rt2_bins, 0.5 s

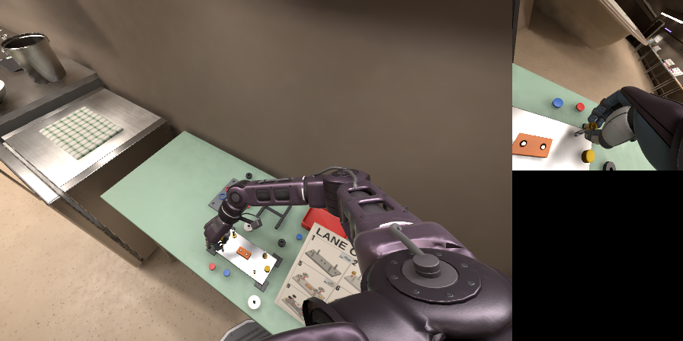R 401 -53 73, 0 0 -100, -18 98 0, 9, tips 13 27 105, 20 48 105, 6 49 105, -9 34 50, -18 34 45. Base. Camera 119 -36 758, 56 -27 -78, -44 -90 0

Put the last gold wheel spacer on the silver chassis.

0 128 128 119 128 128 128 255 128 128 128 128 128 128 128 128 128 128 128 128 128 128 128 128 128 128
